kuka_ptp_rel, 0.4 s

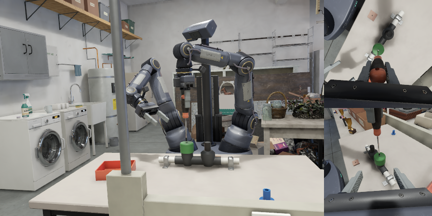R joints -6 -11 -27 123 40 62 73, 353 -195 188, 37 76 -53, 90 -44 0, 77. L joints -34 39 23 58 -26 101 -9, 422 -67 267, -1 0 -100, 88 48 -1, 32. Torso joints 413. Base. Camera 1521 81 373, -97 -22 -10, -22 97 -5

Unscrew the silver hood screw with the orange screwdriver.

L: PTP_REL {A1 3.77, A2 1.87, A3 8.45, A4 -0.77, A5 -5.25, A6 1.94, A7 -45.59}
L: GRIP(23.8)
